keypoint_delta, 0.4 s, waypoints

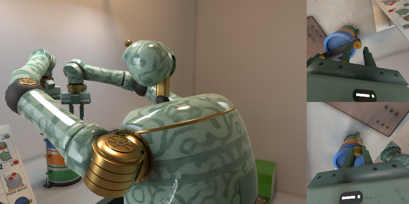R -314 234 1063, 0 100 1, 99 0 13, 26. L -391 201 930, 0 100 0, -91 0 -40, 34. Base. Camera 462, 0 14 99, 100 -1 0

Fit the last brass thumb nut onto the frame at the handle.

R500501501531499517471499480 L500526503501500501501500500 B500500500
